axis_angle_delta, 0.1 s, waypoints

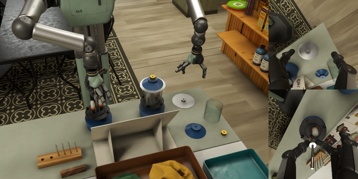R 473 -52 210, 0 0 -100, 77 64 0, 16, tips 0 -19 145, 23 79 145, 0 15 146, -23 78 145. L 377 560 159, 1 0 -100, 62 78 1, 106, tips 0 63 145, 23 -102 129, 0 -61 147, -23 -101 131. Base. Camera 1596 -136 1146, -75 20 -63, 27 96 -2

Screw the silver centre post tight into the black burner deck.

right position: 0.1 0.1 0.0; rotation: 0.42 -0.05 0.91 0.5; gripper: 1.9; thumb: 0.0 -0.1 0.0; index: 0.0 -0.1 0.0; middle: 0.0 0.2 -0.1; ring: 0.0 0.0 0.0
left position: 0.0 0.0 -0.1; rotation: -0.70 -0.24 -0.67 0.6; gripper: 10.6; thumb: 0.0 0.0 0.0; index: 0.0 0.0 0.0; middle: 0.0 0.1 0.0; ring: 0.0 -0.3 -0.3
base: 0.0 0.0 0.0
